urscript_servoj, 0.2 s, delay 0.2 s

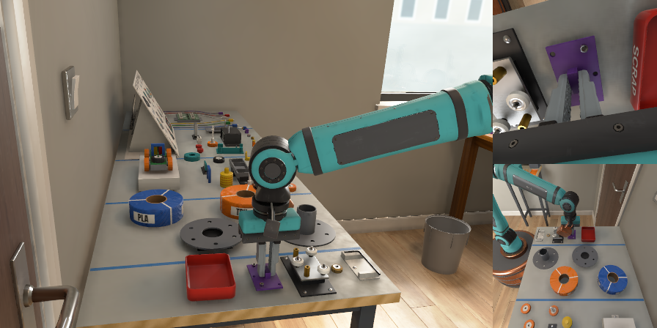R joints 10 5 104 0 71 74, 687 -107 24, 0 0 -100, 99 11 0, 11. Base. Camera 818 615 494, -11 -94 -32, -99 10 4
servoj([0.1701, 0.0924, 1.8121, 0.0005, 1.2370, 1.2866])
rq_move(229)
set_base([0.000, 0.000, 0.0000])

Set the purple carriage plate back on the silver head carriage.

servoj([0.1728, 0.0709, 1.7668, 0.0006, 1.3032, 1.2838])
rq_move(255)
